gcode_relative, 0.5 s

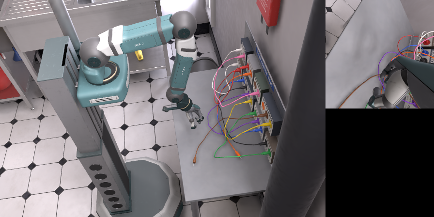R 420 -42 84, 20 -58 -79, 54 74 -41, 17, tips 17 24 106, 17 69 107, 6 44 74. Camera 326 -975 1359, -4 64 -76, 99 -9 -13

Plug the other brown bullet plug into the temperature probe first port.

G91 G1 X-13.4 Y-50.6 Z-14.4 A10.2 B-2.9 C-25.9 S11.0
M100 (thumb) 0.3 6.8 0.0
M100 (index) 1.1 -8.1 0.7
M100 (middle) 0.0 0.1 -0.1
